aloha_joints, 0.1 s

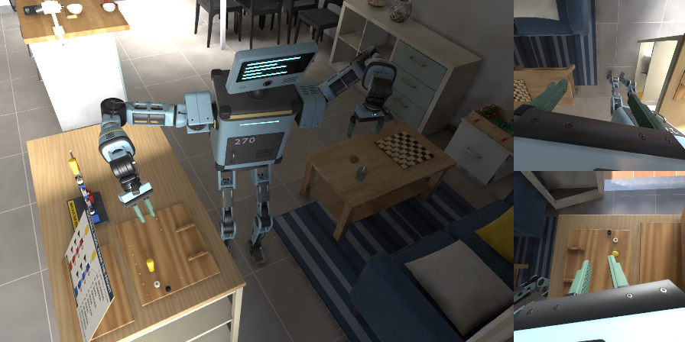R joints 66 102 -52 111 -71 56 -22, 410 -496 285, 47 27 -84, 50 -87 0, 32. L joints 14 132 24 105 137 -97 28, 334 367 513, 0 0 -100, 0 -100 0, 110. Torso joints 488. Base. Camera 1307 -389 1403, -67 23 -71, 25 97 8
[0.251, 2.311, 0.427, 1.834, 2.397, -1.689, 0.484, 1.00, 1.145, 1.776, -0.905, 1.932, -1.247, 0.986, -0.388, 0.29, 0.488, 0.000, 0.000, 0.000]

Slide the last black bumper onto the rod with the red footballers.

[0.251, 2.311, 0.427, 1.834, 2.397, -1.689, 0.484, 1.00, 1.089, 1.604, -0.894, 1.843, -1.396, 0.959, -0.327, 0.29, 0.488, 0.000, 0.000, 0.000]
